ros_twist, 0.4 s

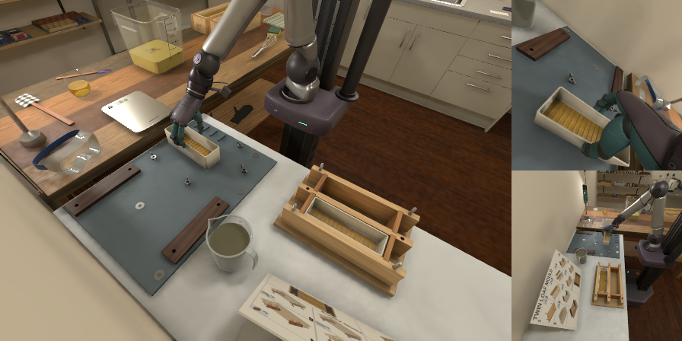R 465 -165 71, 0 0 -100, 100 -5 0, 61, tips 15 7 125, 23 83 126, 6 83 125, -10 40 63, -21 39 57. Base. Camera 848 344 625, -55 -35 -76, -59 81 5

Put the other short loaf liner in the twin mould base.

twist: {linear: {x: 0.000, y: 0.000, z: 0.043}, angular: {x: 0.00, y: 0.00, z: 0.00}}
gripper: {position: 0.045}
thumb: {thumb_x: 0.002, thumb_y: 0.006, thumb_z: -0.003}
index: {index_x: 0.001, index_y: -0.006, index_z: 0.000}
middle: {middle_x: 0.000, middle_y: -0.003, middle_z: -0.002}
ring: {ring_x: 0.000, ring_y: 0.000, ring_z: -0.010}
little: {little_x: 0.001, little_y: 0.000, little_z: -0.006}
cmd_vel: {linear: {x: 0.000, y: 0.000}, angular: {z: 0.000}}
